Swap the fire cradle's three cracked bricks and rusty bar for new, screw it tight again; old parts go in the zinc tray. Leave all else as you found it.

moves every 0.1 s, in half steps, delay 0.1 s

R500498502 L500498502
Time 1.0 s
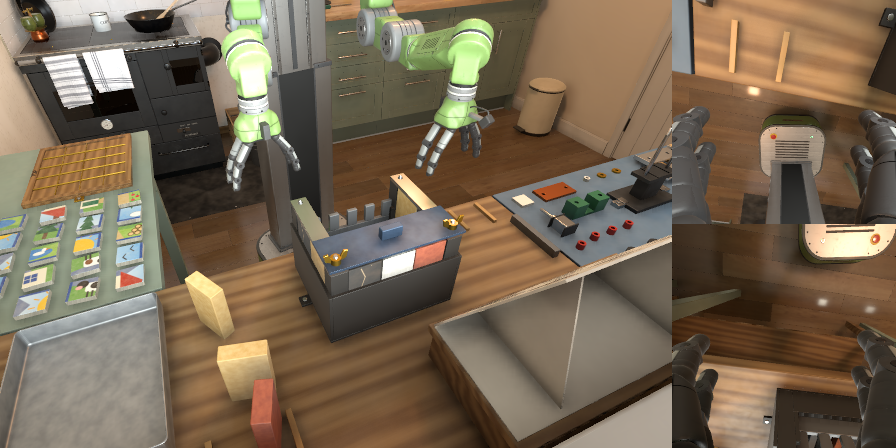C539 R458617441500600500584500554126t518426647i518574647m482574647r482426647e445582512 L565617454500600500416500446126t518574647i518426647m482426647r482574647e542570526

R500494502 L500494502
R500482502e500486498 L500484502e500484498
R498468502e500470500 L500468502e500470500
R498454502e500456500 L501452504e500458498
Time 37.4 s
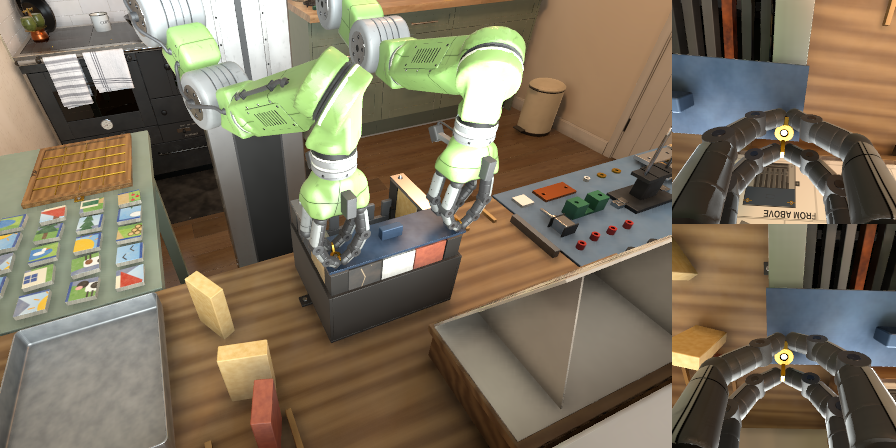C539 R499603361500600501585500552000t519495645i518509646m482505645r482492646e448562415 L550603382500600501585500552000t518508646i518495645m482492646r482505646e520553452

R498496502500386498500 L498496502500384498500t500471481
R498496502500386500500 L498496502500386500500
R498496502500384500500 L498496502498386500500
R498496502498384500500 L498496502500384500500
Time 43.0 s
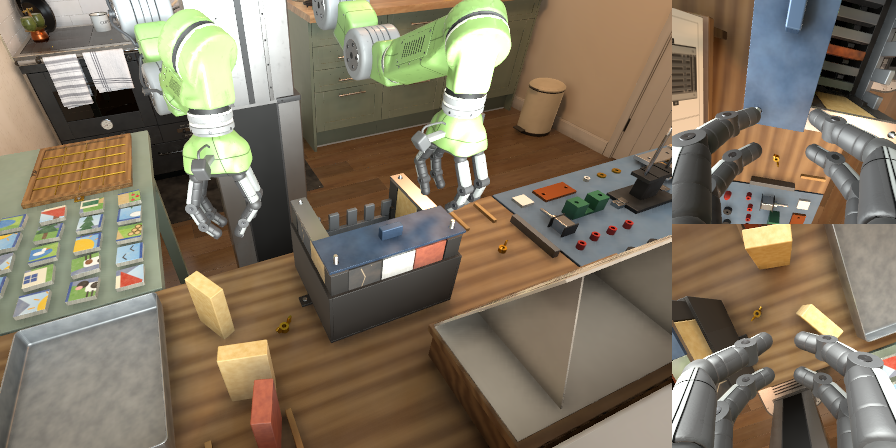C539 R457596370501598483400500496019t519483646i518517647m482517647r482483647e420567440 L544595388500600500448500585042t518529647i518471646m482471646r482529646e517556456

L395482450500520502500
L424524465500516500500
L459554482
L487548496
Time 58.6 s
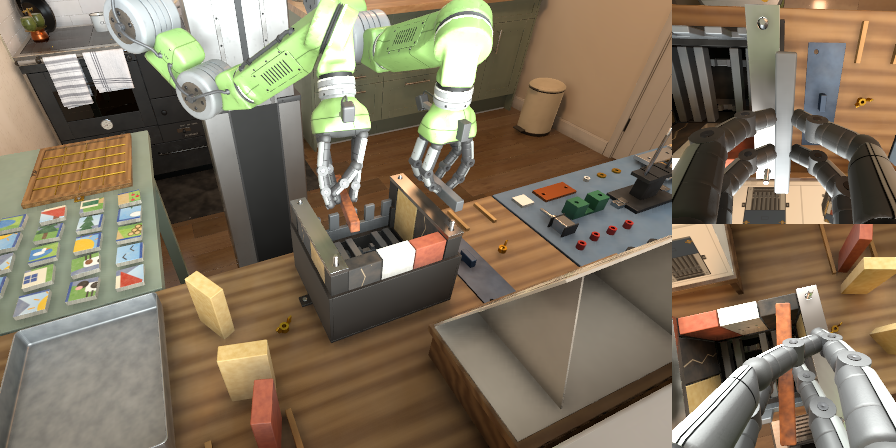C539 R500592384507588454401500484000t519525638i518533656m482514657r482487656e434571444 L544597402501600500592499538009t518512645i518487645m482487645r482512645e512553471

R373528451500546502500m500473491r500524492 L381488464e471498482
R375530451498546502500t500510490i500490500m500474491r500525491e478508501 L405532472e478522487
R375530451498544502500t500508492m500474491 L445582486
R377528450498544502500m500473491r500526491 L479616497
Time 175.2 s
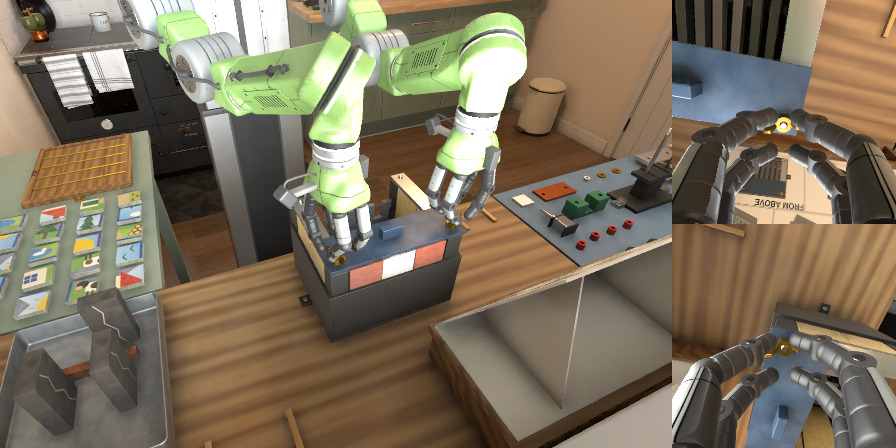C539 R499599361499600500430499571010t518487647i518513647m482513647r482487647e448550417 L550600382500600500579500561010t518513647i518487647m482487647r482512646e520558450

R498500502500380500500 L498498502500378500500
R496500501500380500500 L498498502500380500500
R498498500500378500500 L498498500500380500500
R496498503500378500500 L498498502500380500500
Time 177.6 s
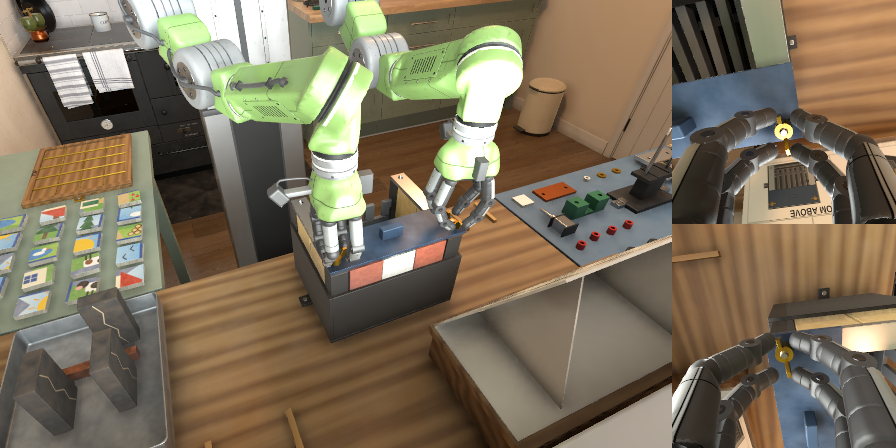C539 R499603361500600500481499598011t518486646i518513647m482514647r482487647e447554417 L550603382500600500600500508011t518513647i518486647m482487647r482514647e520559451

R498498502500626500500 L498498502498626500500
R498498502500626500500 L498498502500626500500i500503499
R498496500500610500500 L498496502500610500500i500503499r500497499
R498484502500530500500t500502500 L498484502500530500500
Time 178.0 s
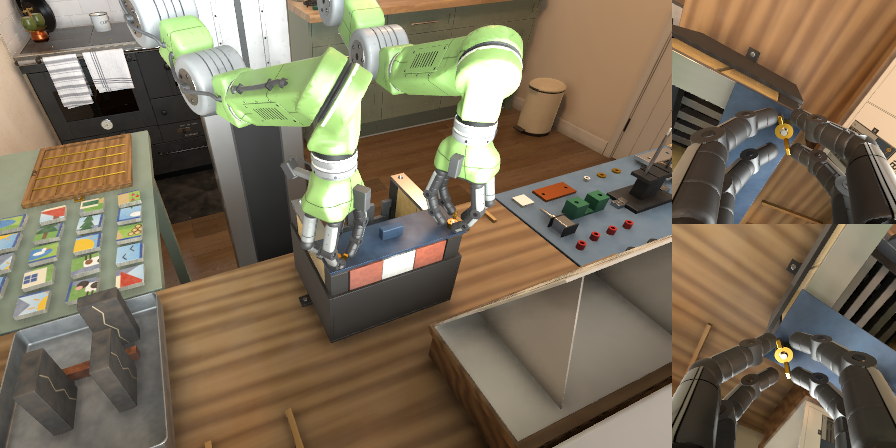C539 R499603361500600501556499583011t518487646i518513647m482513646r482487647e447556416 L550603382500600500576500435010t518513647i518487647m482487647r482514647e520556452

R498472502500440500500 L498472502500440500500
R496476503500390500500m500498500 L498476502500390500500
R496490503500380500500t500499500m500500501 L496490503500380500500i500499500r500501500
R498498502500378500500m500501501 L498498502500378498500i500498501
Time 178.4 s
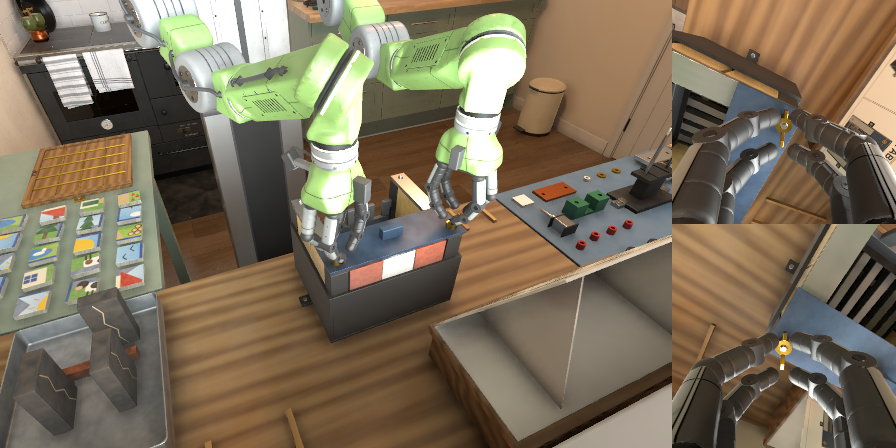C539 R499600361500600501559500581009t518488646i518513647m482512646r482487647e448554416 L550600382500600500574500433008t518513647i518489646m482487647r482511646e520555451

R498500502500378500500 L498498500500378500500
R498500500500378500500m500501500 L498498500500378500500
R498498502500380500500 L498498502500380500500
R498498502500378500500 L498498502500380500500
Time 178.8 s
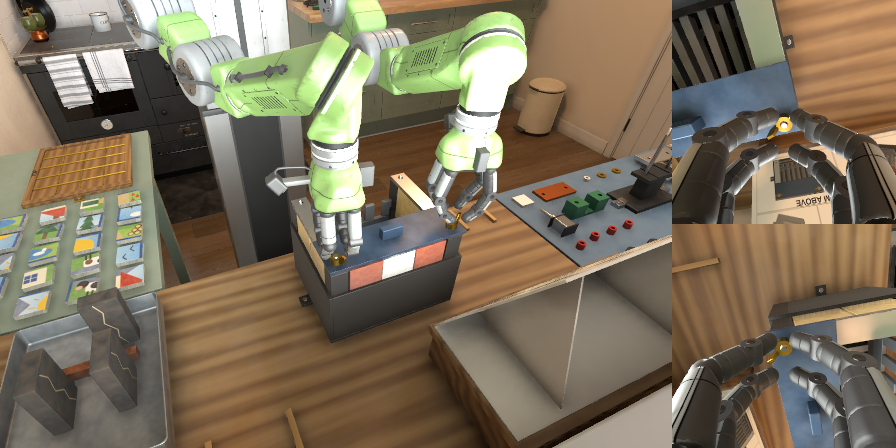C539 R499599361499600500467499594010t518487646i518513647m482512647r482487647e448551416 L550599382500600500597500523009t518513647i518487647m482487647r482512646e520558450

R496498503500378500500 L498498502500378500500
R496498503500380500500 L498498502500378500500
R496498503500380500500 L498498502500380500500
R498498502500378498500 L498498502500380500500
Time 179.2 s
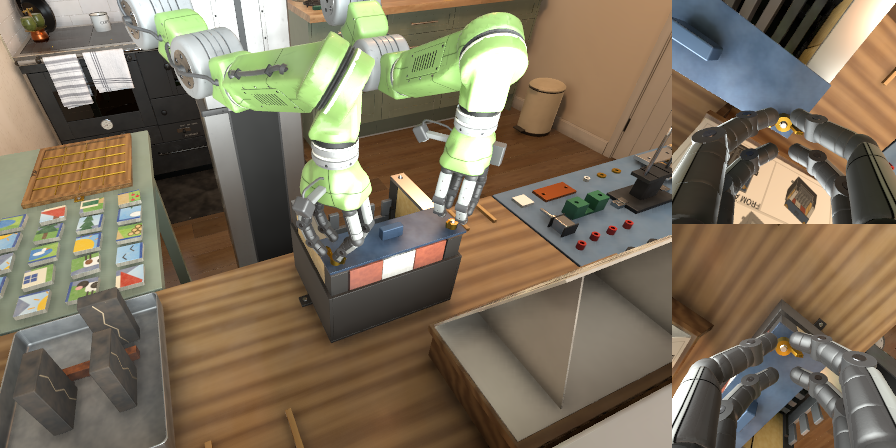C539 R499599361499600500407499536010t518487646i518513647m482513647r482487647e447549417 L550599382500600500546500589009t518513647i518487647m482487647r482512646e521560450

R498500502500378498500 L498498502500380500500
R498500500500380500500 L498498502500380500500
R498498500500388500500 L498496502500386500500e502498498
R498498502500428500500 L498498502500426500500
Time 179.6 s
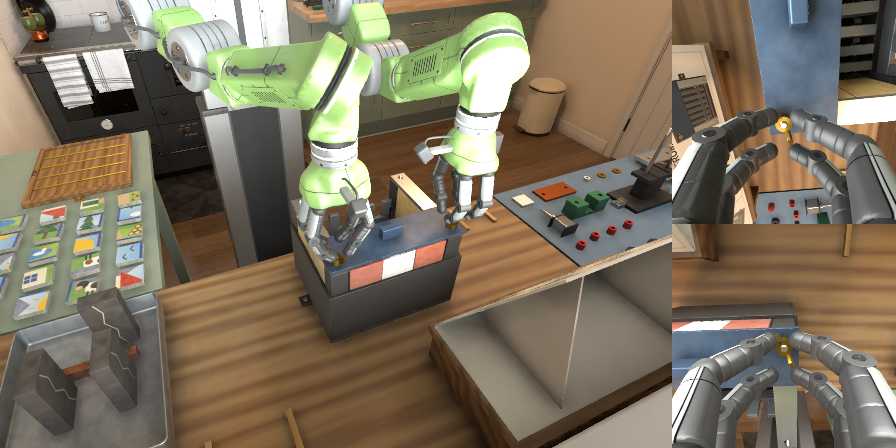C539 R499599361500600499412500453010t518487646i518513647m482513647r482487647e447546418 L550599382500600500463500593009t518513647i518487647m482487647r482512646e521562449

R496498503500470500500 L496498503500470500500
hold
hold
R498514502500534500500 L498514502500534500500
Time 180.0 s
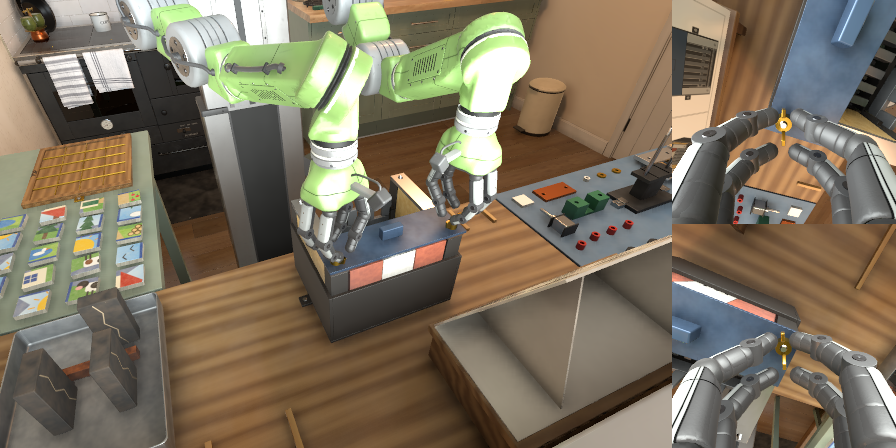C539 R499599361500600499432499427010t518487646i518513647m482513647r482487647e446544418 L550599382500600500435500576009t518513647i518487647m482487647r482512646e521562449

R498526502500570500500 L500526502500570500500
R498522502500598498500 L500522502500600500500
R498508502498616498500 L498506502500616500500
R498500502498624500500 L496498503498624500500
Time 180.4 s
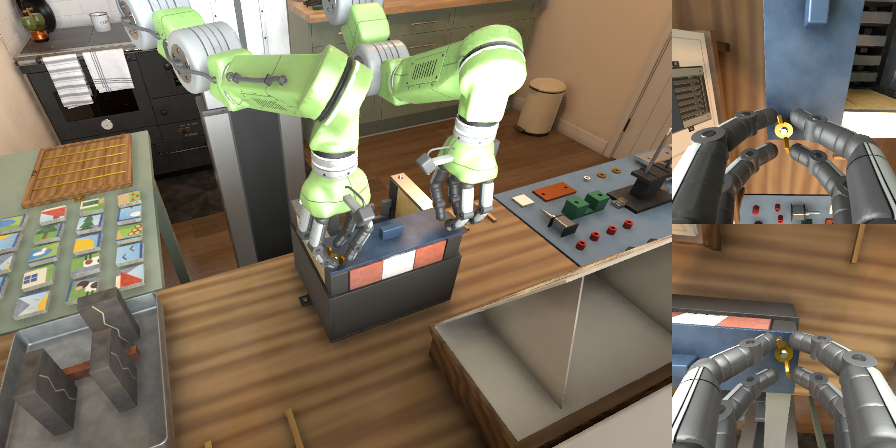C539 R499603361500600500408500461011t518486647i518513647m482514647r482487647e446548418 L550603382500600501471499596010t518513647i518486647m482487647r482513646e521563450

R498498502500626500500 L496498503498626500500r500499500
R498498502500626500500 L498498502500626500500
R498500502500628500500t500501500m500498499 L498498502500626500500i500502499
R498498502500626500500 L498498502500626500500r500498500e498480502
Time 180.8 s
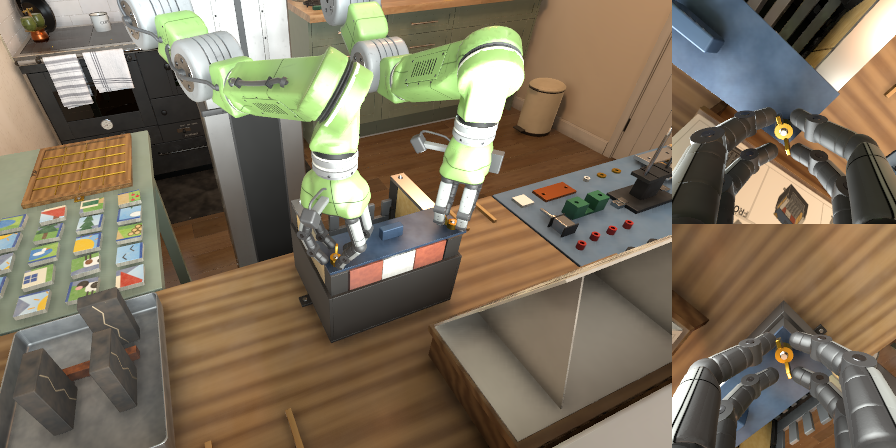C539 R499603361499600500411500546011t518486647i518513647m482515647r482487647e447551417 L550603382500600500556500583011t518513647i518485647m482487647r482514647e520561450

R496498503500626500500t500502500m500497499 L498498502500626500500i500503499
R498498502500626500500 L498498502500626500500i500503499
R498500502500628500500m500497499 L498498502500626500500
R498500502500628500500m500497499 L498498502500626500500r500498499
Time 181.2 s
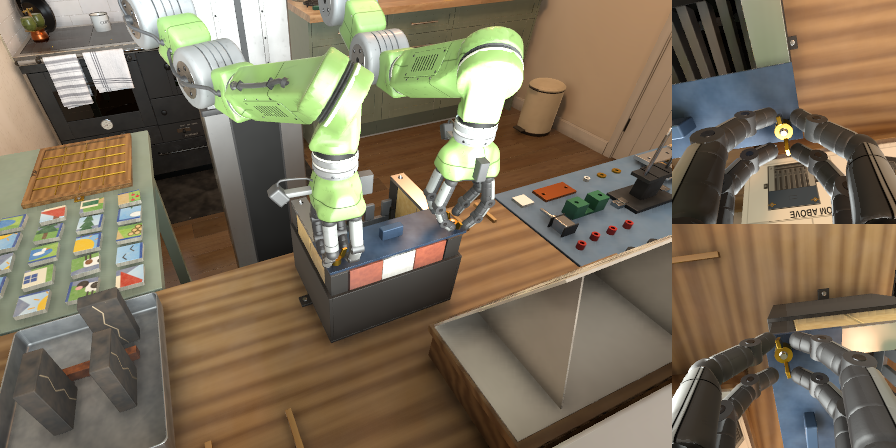C539 R499603361499600500481500598011t518486647i518513647m482514647r482487647e447553417 L550603382500600500600500508011t518513647i518486647m482487647r482514647e520557451

R498498500500626500500t500502499 L498498502498628500500i500503499
R498498502500626500500 L498498502498628500500i500504499r500497499
R498496502500610500500 L498496502500610500500
R498484502500530500500 L498484502500528498500
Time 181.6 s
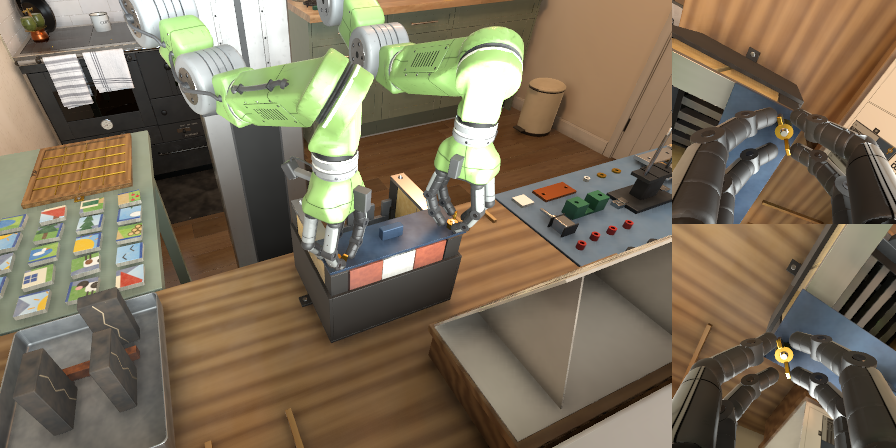C539 R499603361499600501556499583010t518487647i518513647m482513647r482487647e448556416 L550603382500600500576500435010t518513647i518486647m482487647r482514647e520555452

R498472502500440500500 L498472502500440498500
R498476502500390500500m500499500 L498476502500390500500i500502499r500499499
R496490503500380500500t500499500m500501500 L498490502500380500500i500499500r500501500
R498498500500378500500 L498498502500378500500i500498500
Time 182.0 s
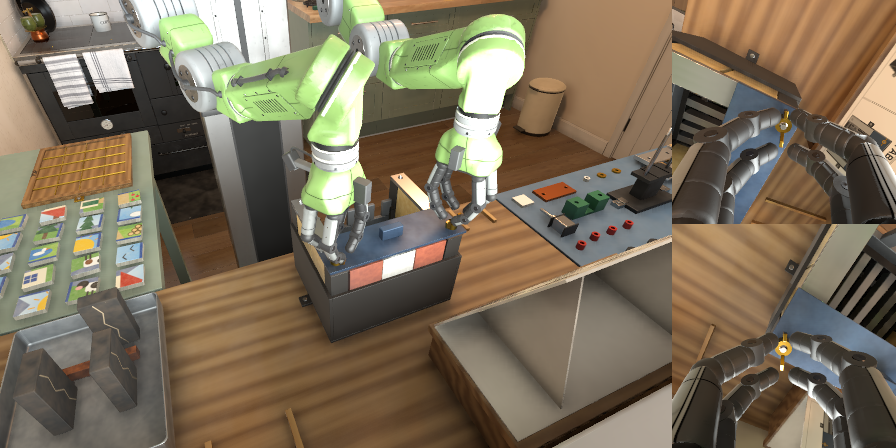C539 R499600361499600501550500587009t518488646i518513647m482511646r482487647e448554416 L550600382500600500581500441007t518513647i518489646m482487647r482511646e520554451

R498500502500378500500 L498498500500378500500i500498501
R498498502500378500500 L498498500500378500500
R496498503500380500500 L498498502500380500500
R496498503500378500500e498478500 L496498503500380500500
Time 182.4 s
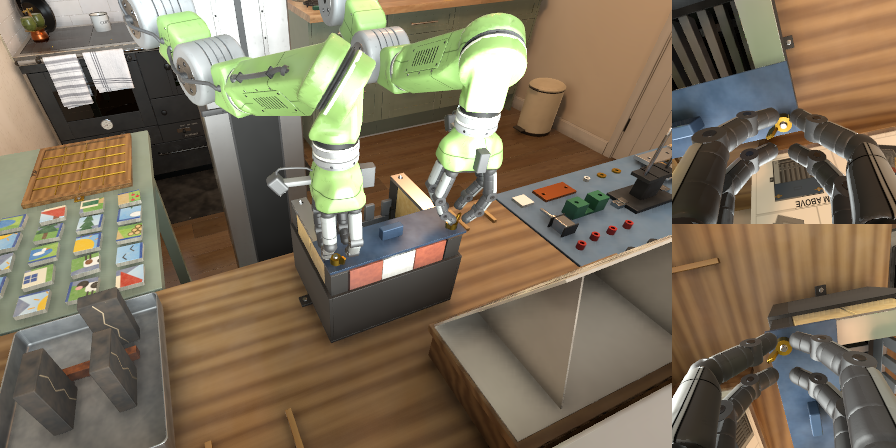C539 R499600361499600500467499594010t518487646i518513647m482512646r482487647e448551416 L550600382500600500597500523009t518513647i518487647m482487647r482512646e520557451

R498498502500378500500 L498498502500380500500
R498498502500380500500 L498498502500380500500
R498498502500380500500 L498498502500378500500
R496500503500380500500 L498498502500378500500
